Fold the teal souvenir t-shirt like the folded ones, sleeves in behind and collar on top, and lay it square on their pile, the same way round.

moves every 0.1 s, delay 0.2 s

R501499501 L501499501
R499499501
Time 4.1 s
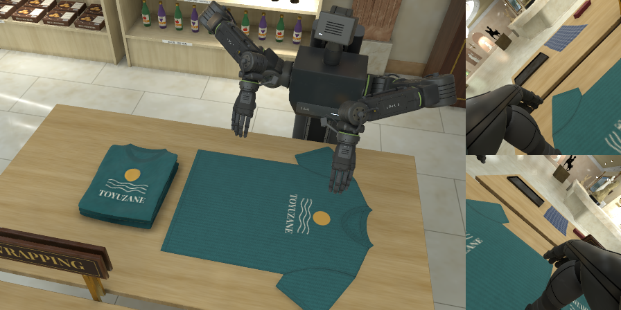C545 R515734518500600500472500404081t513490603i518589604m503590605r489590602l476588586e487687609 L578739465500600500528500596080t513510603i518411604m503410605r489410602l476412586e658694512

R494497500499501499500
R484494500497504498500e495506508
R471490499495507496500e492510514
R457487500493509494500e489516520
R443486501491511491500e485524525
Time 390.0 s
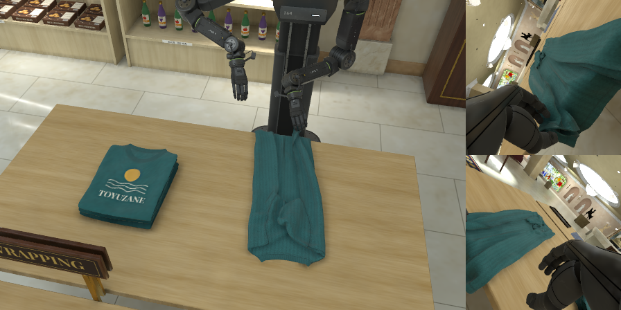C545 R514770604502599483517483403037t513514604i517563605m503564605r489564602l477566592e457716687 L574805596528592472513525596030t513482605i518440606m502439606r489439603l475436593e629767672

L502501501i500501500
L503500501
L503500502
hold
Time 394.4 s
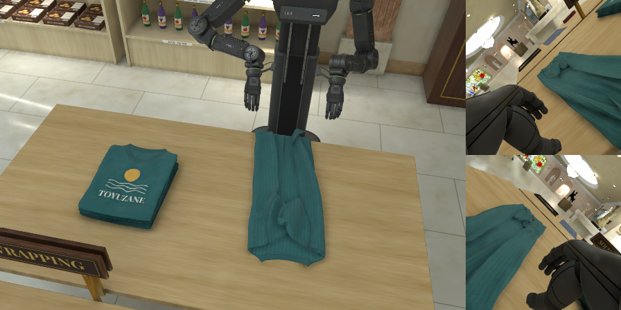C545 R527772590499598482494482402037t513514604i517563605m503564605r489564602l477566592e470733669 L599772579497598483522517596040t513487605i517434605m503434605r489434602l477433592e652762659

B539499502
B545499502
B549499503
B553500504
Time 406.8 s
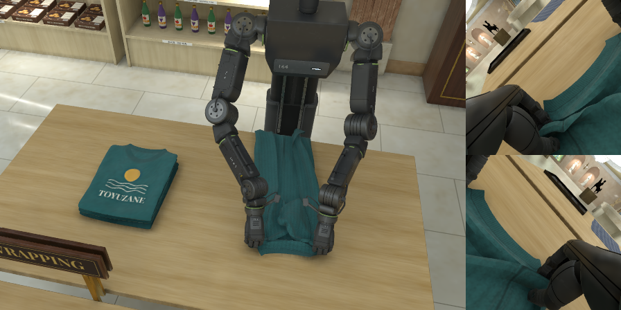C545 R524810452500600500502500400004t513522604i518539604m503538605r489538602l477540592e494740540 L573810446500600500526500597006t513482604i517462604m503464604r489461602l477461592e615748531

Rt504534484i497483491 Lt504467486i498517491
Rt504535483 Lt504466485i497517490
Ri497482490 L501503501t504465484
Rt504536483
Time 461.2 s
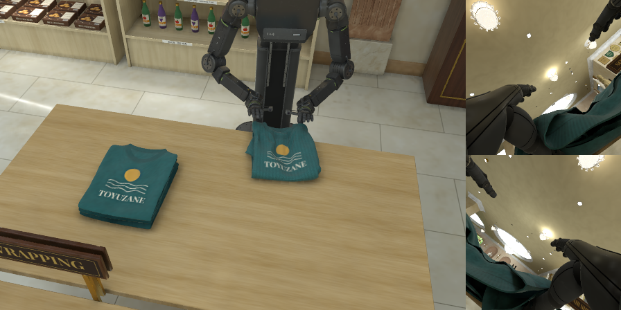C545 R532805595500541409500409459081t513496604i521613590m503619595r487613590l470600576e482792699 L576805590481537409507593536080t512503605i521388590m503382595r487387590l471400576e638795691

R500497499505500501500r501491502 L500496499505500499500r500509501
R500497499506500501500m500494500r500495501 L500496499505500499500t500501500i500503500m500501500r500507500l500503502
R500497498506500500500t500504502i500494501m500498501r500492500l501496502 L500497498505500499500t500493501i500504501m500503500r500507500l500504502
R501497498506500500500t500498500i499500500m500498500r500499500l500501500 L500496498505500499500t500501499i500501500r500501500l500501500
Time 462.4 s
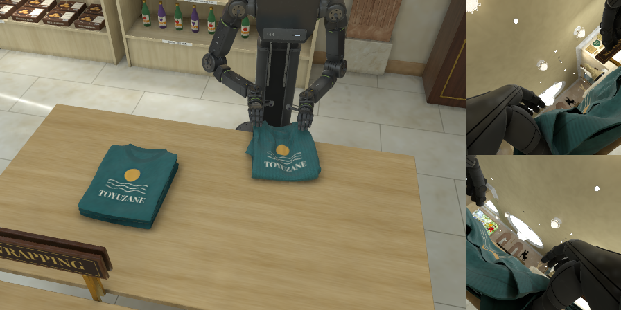C545 R532803593499557418499418443070t513498605i517580606m503581605r490581602l477579590e483793700 L576803588483552416511585551069t513502605i518420606m503419605r489419602l477419589e631797696

hold
hold
hold
hold
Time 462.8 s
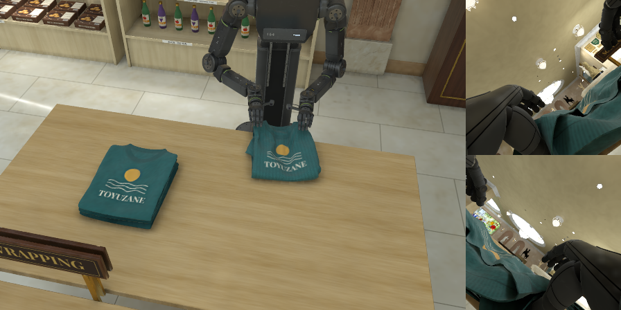C545 R533803593499559419499419441071t513498605i517581606m503581605r490581602l477579590e483793699 L576803588483553417511585552071t513503605i518419605m503419605r489419602l477419589e630797697

R500500501t500502500i500499500m500498500r500498500l500497501 Lt500498500i500502500m500502500r500503500l500502501
R499501501t500505500i500496500m500495500r500496500l500494502 Lt500495500i500505500m500505500r500505500l500504502
Rr500496500 L500500501m500505500r500505500
R499501501t500505500i500496500m500495500r500496500l499496500 L500501501t500495500i500505500m500505500r500505500l500504502
R500501501t500505500i500496500m500495500r500496500l499499499 L500501501501500499500t499495500i500505500m500505500r500505500l500504501
R500501501501500500500t500505500i500496500m500495500r500495500l499500499 L500501502t499495500i500505500m500505500r500505500l500505501
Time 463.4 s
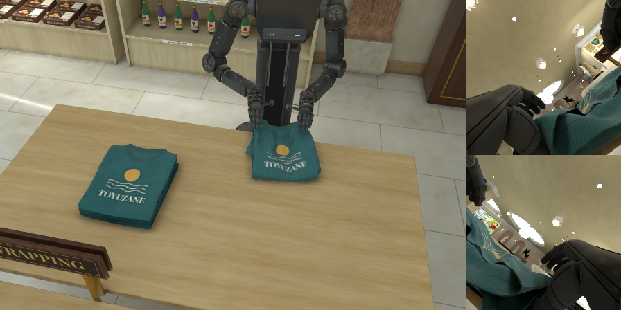C545 R532803593499559419499419441063t513502605i517577606m503577605r490578602l478571593e483793700 L576803588483553417511585552062t513499605i518424605m503424605r489424602l477422591e630797697

R500501501t500505500i500496500m500495500r500495500l499502498 L500501502t500495500i500505500m500505500r500505500l500504500
Rt500504500i500496500m500495500r500495500 Lt500495500i500505500m500505500r500505500l499502499
R499501501t500504500i500496500m500495500r500495500 L500501501t500495500i500505500m500505500r500505500
Rt500504500i500496500m500495500r500495500l500498499 L500501501501500500500t500495500i500505500m500505500r500505500
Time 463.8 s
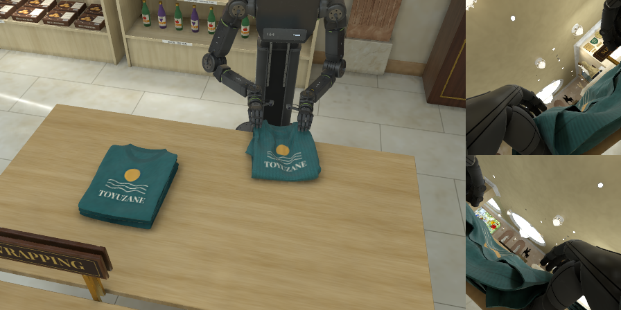C545 R532804593499559420499420441052t513507605i517573606m503571605r490572602l477569593e483793700 L576804588483554418511584553052t513494605i517429605m504430605r490430602l478430593e630797697

Rt500505500i500496500m500495500r500495500l500495500 L500501501t500495500i500505500m500505500r500505500l500502499
R500501502i500496500m500495500r500495500l500494500 L500501501t500495500i500505500m500505500r500505500l500505500
R500501502501500500500t500504500i500495500m500495500r500495500l500494500 L500502502t500496500i500505500m500505500r500505500l500506500
R500502503t500504500i500495500m500495500r500495500l500494500 L501502503501500500500t500496500i500505500m500505500r500505500l500506500
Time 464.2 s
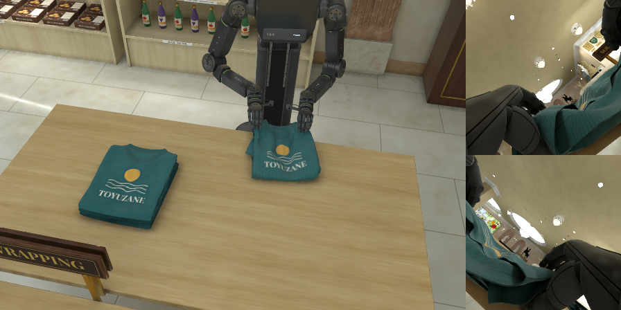C545 R532804593499560420499420440042t513511605i517568606m503565605r490566602l477567592e483793700 L576805588483555418511584554041t513489605i517435605m504436605r490436602l477431591e630797697

R500502503t500504500i500494500m500495500r500495500l500494500 L501503503t500496500i500505500m500505500r500505500l500505500
R500502503t500504500i500494500m500495500r500495500l500495500 L501502503t500495500i500505500m500505500r500505500l500505500
R500503503t500505500i500494500m500495500r500495500l500495500 L500503503t500495500i500505500m500505500r500505500l500505500
R500503503t499505500i500494500m500495500r500495500l500495500 L500503503t500495500i500506500m500505500r500505500l500505500
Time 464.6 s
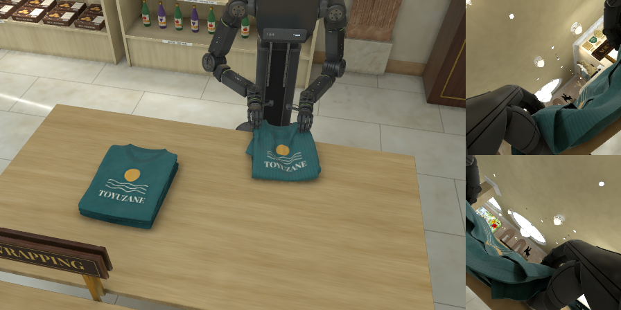C545 R532805594499560420499420440032t513515605i517562606m503559605r490560602l477559592e483793700 L576805589483556419511583554031t513485605i517441605m504442605r490442602l477438592e630797698

R500503503t499505500i500494500m500495500r500494500l500495500 L500503503501500500500t500495500i500506500m500505500r500505500l500505500
R500502503t500505500i500494500m500495500r500494500l500495500 L501503503t500494500i500506500m500505500r500505500l500505500
R500502504501500500500t500506500i500493500m500494500r500494500l500495500 L501502503t499494500i500507500m500506500r500505500l500505500
R500502504t500506500i500493500m500494500r500494500l500495500 L501502503t499493499i500507499m500506499r500505500l500505500
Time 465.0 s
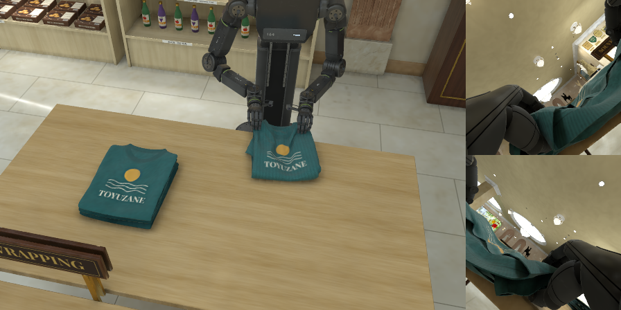C545 R532806595499560420499420440021t512520605i517555606m503553606r490554602l476553592e483793701 L576807589484556419512583555021t513481605i517446606m504447606r490448602l476445592e630797698

R500502504t500507499i500493499m500494499r500494500l501495500 L501502503t499492499i500508499m500506499r500505500l500505500
R500503503t500507499i500492499m500494499r500494500l501495500 L500503503501500500500t500492499i500509499m500507499r500505500l500505500
R500503503t500508499i500492499m500494499r500494500l500495500 L500503503t500497499r500505500l501505500
R501503503t500503500i500492499m500494500r500494500l500495500 L500503503i500504498m500507499r500506500l501505500
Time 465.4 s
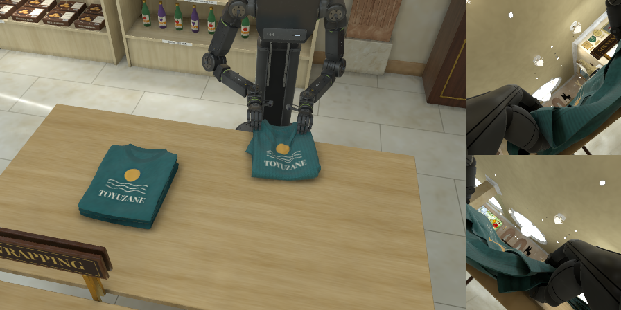C545 R532807596499561421499421439012t512524605i517549606m503548606r490547603l477547592e483793702 L576808590484556419512583555015t512478605i518450607m503451606r489453602l476451592e630797699

Rt500503499i500496499m500493499r500494499l500495500 Li500503498m500508499r500506500l500505500
Rm500493499 Li500502499m500508499r500505499l500505500
Rt501516496i499492497m500496497 Lt500492499i500505498m500503498l500504500
Rt503530491i499486495m501494496r500499500 Lt501478495i499514495m501506496
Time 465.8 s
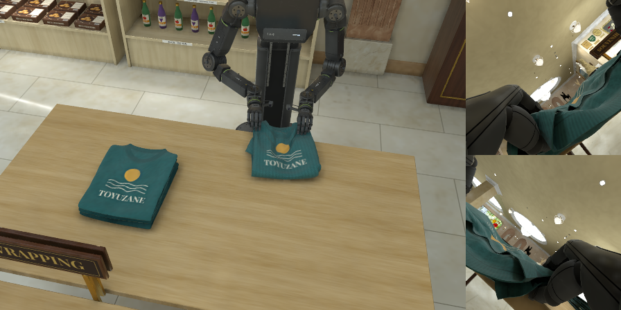C545 R532808596499561421499421439011t512520606i518545606m503544607r489540602l476541592e483793702 L576808591484557420512582556014t513482605i518454607m503456607r489459603l477457592e630797699

Rt505541482i498481491m501491494 Lt503466488i498520491m501509494
Rt505542480i497479490m501489494 Lt505458481i497523488m501512493
Rt505541479i495478489 Li496523488
R500500501
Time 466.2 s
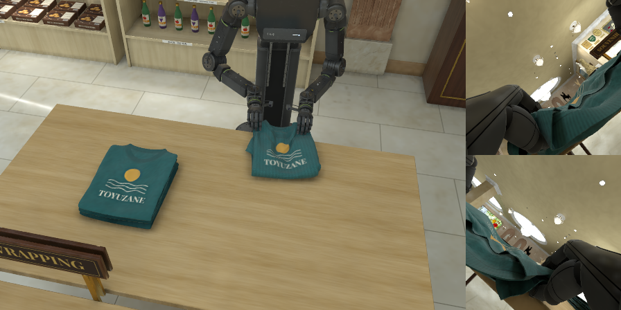C545 R532808596499561421499421439007t513524605i520544606m502543606r489539603l477540592e483793702 L576808591484557419511582556009t513478605i519455606m503456606r489460602l477460592e630797699

Li497525487m499513493
hold
Li496526487
Lm500514493
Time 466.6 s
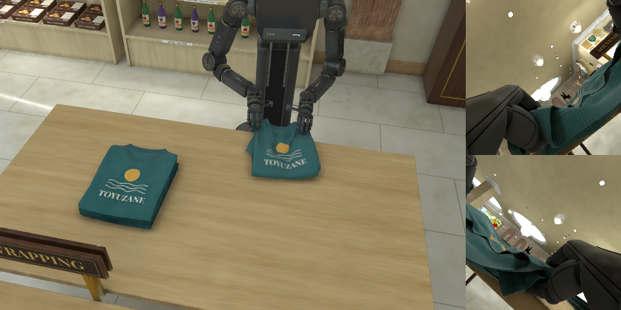C545 R532808596499561421499421439006t514525605i518545606m507544606r489539603l477540592e483793702 L576808591484557419511582556008t513476604i518454607m505456606r489459603l477460592e630797699

hold
Lt504463482
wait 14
R500499501501500501500 L501500501
R500497501 L501498501501500500500
R500494500 L500495501502500500500
R500491500 L500492500
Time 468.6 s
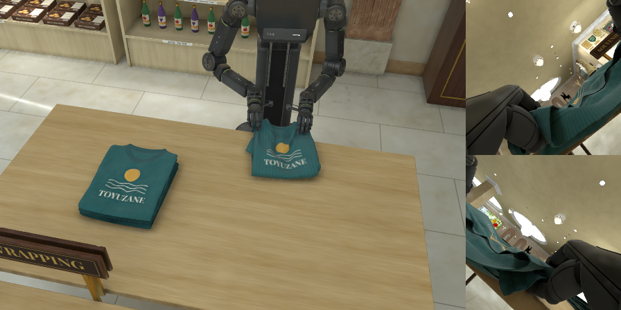C545 R532808597499561421499421439006t514525605i518545606m507544606r489539603l477540592e483793702 L576808591484557419511582556008t513476605i519455606m504456607r489459603l477460592e630797699

R500488499 L501488500502500499500
R500484499501501500500 L501484499503500499500
R499481498 L501480499503500499500
R499478497 L501477498504500499500m501514492
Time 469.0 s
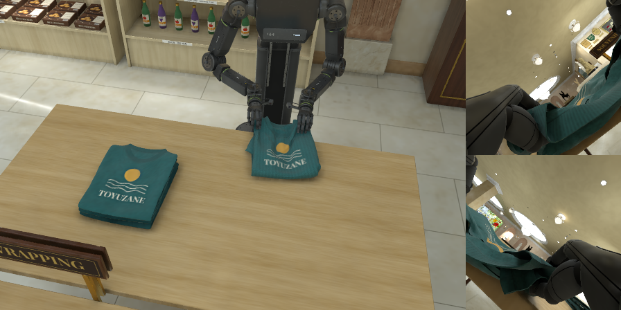C545 R532805596499562421500421438006t514526605i518544606m507544606r489539603l477540592e483793702 L576805590484559421512581557007t513476604i519455606m504456607r489459603l477460592e630797699

R500477495501500500500 L501477498504500500500
R500477494502500500500 L501476496504499500500
R499477492503499500500 L500477495504499500500
R499477491503499501500 L500477493503499499500m503514493
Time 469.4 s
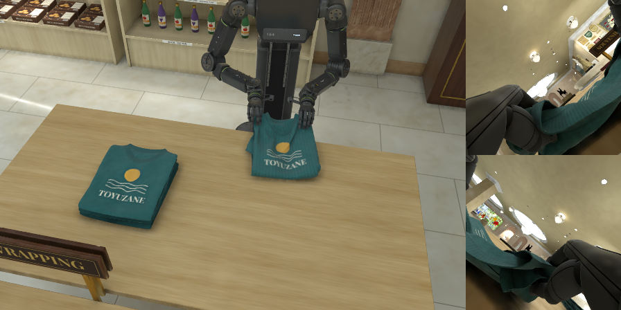C545 R532798595498563422499422437006t514526605i518544606m507544606r489539603l477540592e482792700 L577798589485562423512578561007t512476604i518456606m502456607r489459603l477460592e634796695

R499477489503498500500 L500478491503500499500
R500478487503498500500 L501478490503500499500
R500478486503498500500 L501478488503500499500
R500478486503498501500e493491474 L501478487504499500500
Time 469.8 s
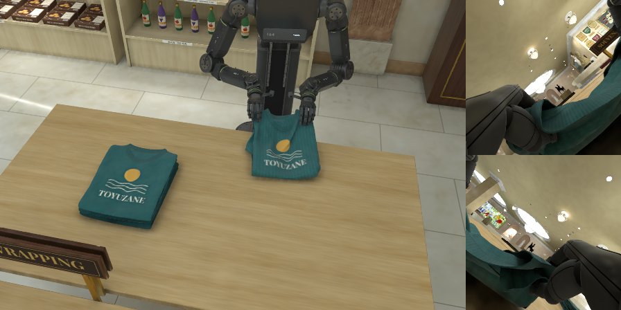C545 R531791591499566425500425434006t514526605i518544606m507544606r489539603l477540592e480791695 L576791587486565426513576564007t513476605i518456606m503456607r489459603l477460592e637795689

R500479486504498500500 L501479487504499500500
R499479485504498500500 L501479487
R500480485 L501480487503500499500
R500480485503499500500 L501480487503500499500
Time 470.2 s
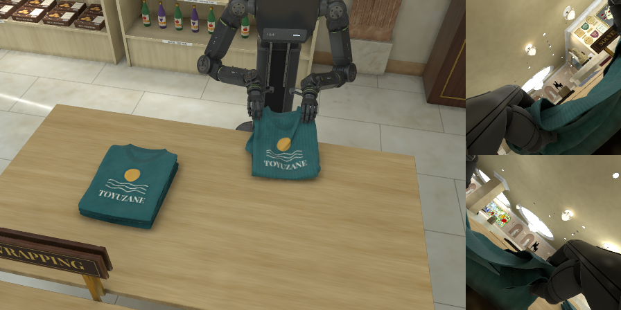C545 R531784586501569427502427431006t514526605i518544606m507544606r489539603l477540592e478788687 L577784582487569429512573568007t513476605i518456606m503457607r489459603l477460592e638793680

R500481485503499500500 L501480486503499499500
R500480485503499501500 L501481486503499500500
R499481484503499501500 L500481486503499500500
R500481484 L500481486503499500500t505462481e499489476
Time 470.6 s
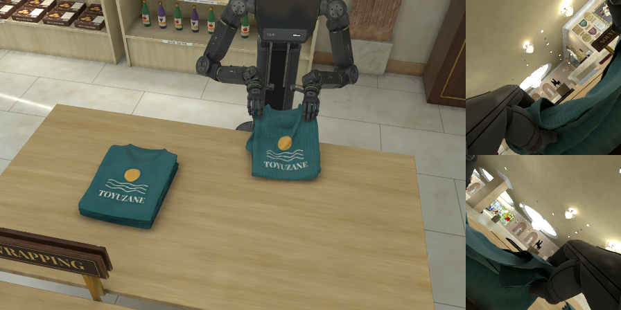C545 R531778581502571430502430429006t514526605i518544606m507544606r489539603l477540592e477786679 L577778577488571431513570570007t513476605i518456606m503457607r489459603l477460592e638790672

R500482484503499500500 L500481485
R500482483503499500500 L501482484502499500500
R500482483503499500500 L501482484503499500500
R500483483 L500483484
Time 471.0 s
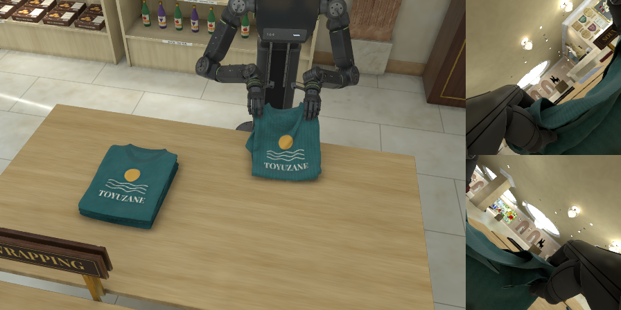C545 R530772575502574433503432426006t514526605i518544606m507544606r489539603l477540592e477782672 L576772572489573433512568572007t513476605i518456606m503457607r489459603l477460592e637787664

R500484484502500500500 L500484485503500499500
R500486486502500500500 L500486486
R500488488502499500500 L501488488502500500500
R500491491502499500500 L501491491
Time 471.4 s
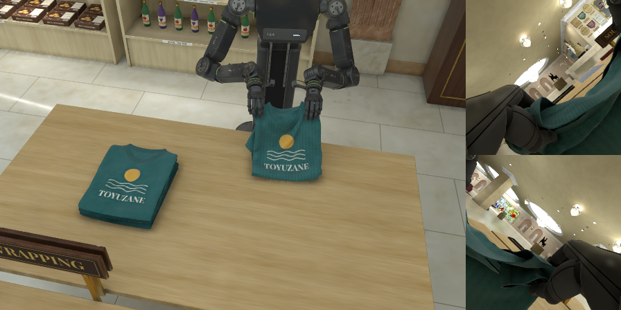C545 R530766569503576435504435424006t514526605i518544606m507544606r489539603l477540592e478779665 L576767566490576436512565575007t513476605i518456606m503457607r489459603l477460592e635784657

R500493493 L500493494501499500500
R500495496 L500495497
hold
L501498500
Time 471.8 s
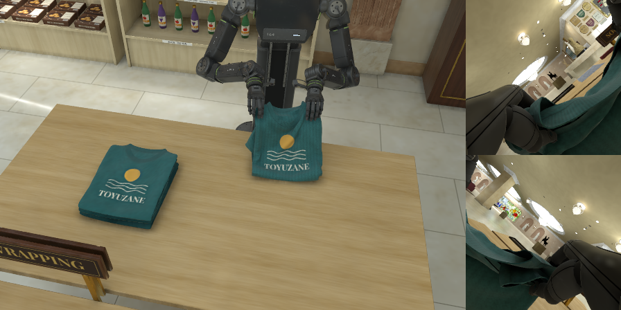C545 R530764565503577436504436423006t514526605i518544606m507544606r489539603l477540592e478776661 L576764563490577437512564576007t513476605i518456606m503457607r489459603l477460592e634781653

hold
hold
hold
hold
L500499502
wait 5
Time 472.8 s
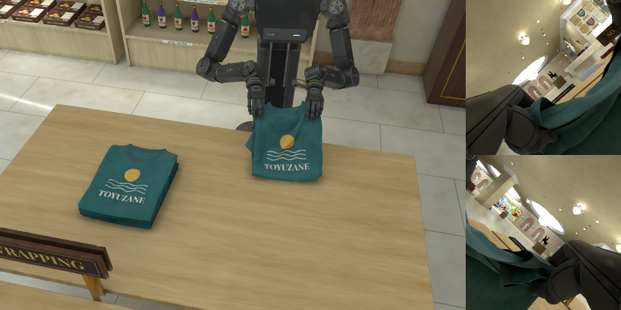C545 R530763565503577436504436423006t514526605i518544606m507544606r489539603l477540592e479776660 L576764563490577437512564576007t513476605i518456606m503457607r489459603l477460592e633781653

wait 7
R500497500501500501500 L501496500
R500494498e499494493 L501494498501500500500
R500490495e500491489 L501489495
R500486492502500500500 L501486492502500500500
R500483490 L501483490502500500500
R499481489503500500500 L501481489503500500500
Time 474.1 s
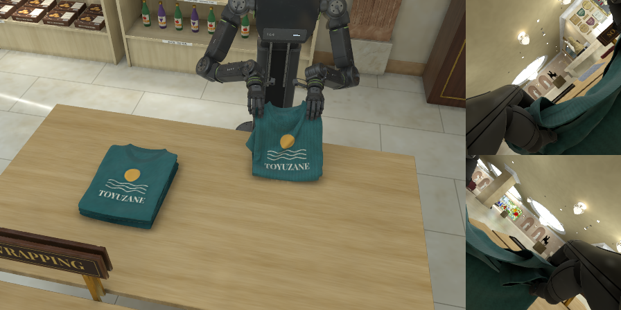C545 R530762564503578437505437423006t514526605i518544606m507544606r489539603l477540592e478774659 L576762562490577437512563577007t513476605i518456606m503457607r489459603l477460592e633780651

R499481489 L501481489
R500481490502500500500 L500480490503501500500
R500481490502500500500 L501481490
R500481490502500500500 L501480490502500500500
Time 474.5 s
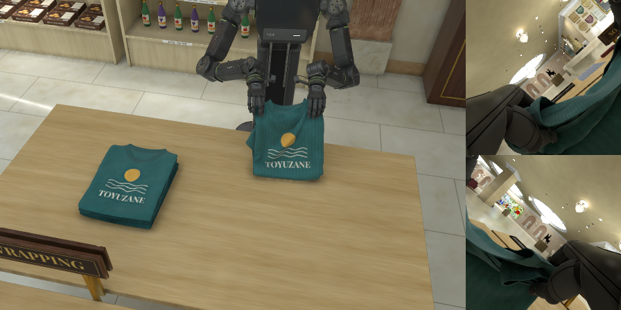C545 R529757560503579439504439421006t514525605i518544606m507544606r489539603l477540592e479770654 L576757558490579440512561578007t513476605i518456606m503457607r489459603l477460592e631776646

R499481490503500501500 L501481489502500500500
R499482490 L501482490502500499500
R499485492502500500500 L501486492502500500500
R500489495501500500500 L500489495
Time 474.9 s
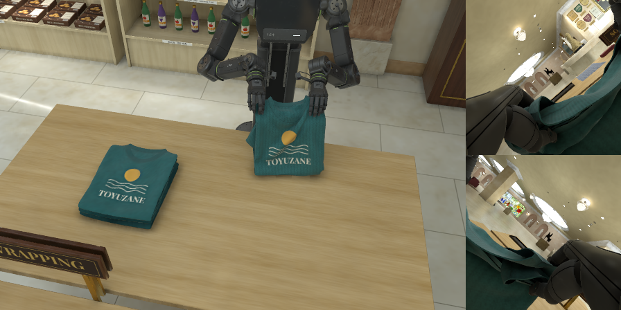C545 R529751556503581441504441419006t514525605i518544606m507544606r489539603l477540592e481766649 L576751554491581442513559580007t513476605i518456606m503457607r489459603l477460592e630771641

R500494498 L500493498501500500500
hold
hold
hold
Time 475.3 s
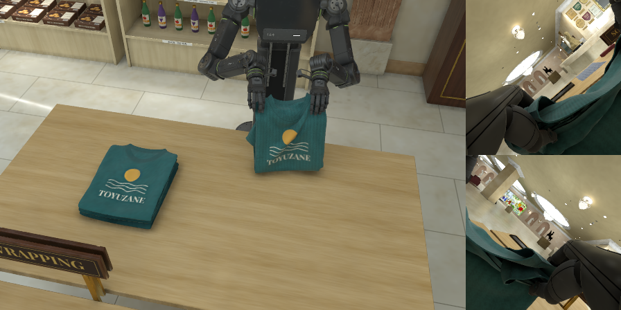C545 R529747554503582443504443418006t514525605i518544606m507544606r489539603l477540592e482763646 L576747551491582443513557581007t513476605i518456606m503457607r489459603l477460592e628768638

R500499501
hold
hold
R500497501 L501497501e503495499
R500491501e500490499 L501492501e503490499
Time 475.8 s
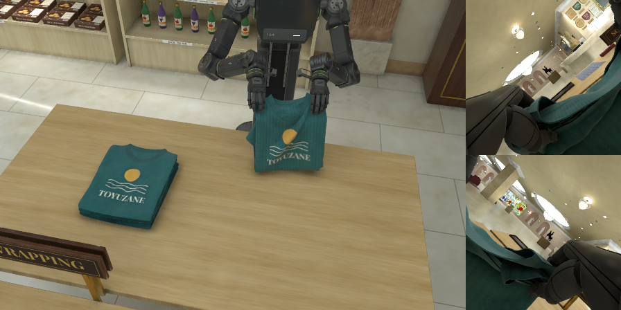C545 R529747554503582443504443418006t514525605i518544606m507544606r489539603l477540592e482763646 L576747551491582444513557581007t513476605i518456606m503457607r489459603l477460592e628768638

R500483501e500483499 L501484501e502483499
R500475502e500476498 L500475502e500477499
R500469502e501471497 L500468502e499471497
R500467502e501470497 L500466502e499470497
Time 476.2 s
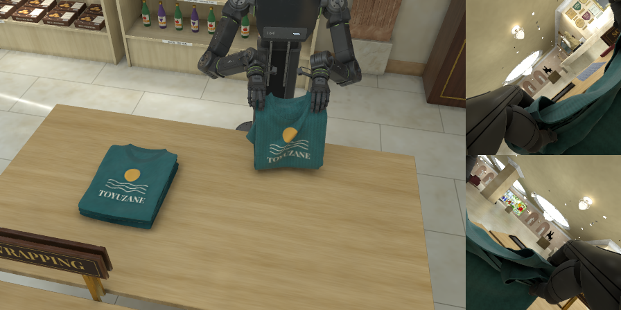C545 R529744554503582443504443418006t514525605i518544606m507544606r489539603l477540592e482760646 L576744551491582444513557581007t513476605i518456606m503457607r489459603l477460592e629765638

R500469501e501471498 L500469501e499471498
R500472501e501473499 L500472501e499473499
R500473501e501473499 L500474501e499474500
R500474502e501474500 L500474501e499474500
